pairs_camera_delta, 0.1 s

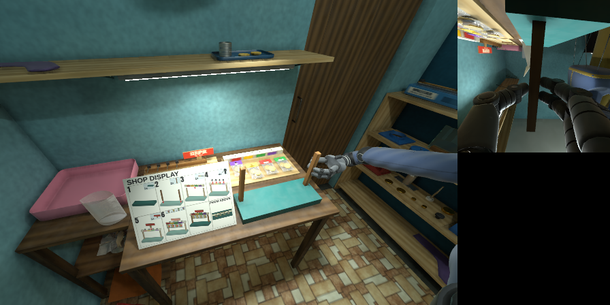R 429 82 858, -95 19 -25, 31 59 -75, 17, tips 0 -20 176, 15 20 179, -15 20 179. Base. Head -11 37. Camera 745, -1 -79 -61

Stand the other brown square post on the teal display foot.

position x=+12 y=-7 z=-1 grip=+5 thumb thumb_x=+0 thumb_y=-3 thumb_z=-1 index index_x=+0 index_y=+4 index_z=-1 middle middle_x=+0 middle_y=+4 middle_z=-1 | base forward=+0 left=+0 turn_left=+0.0
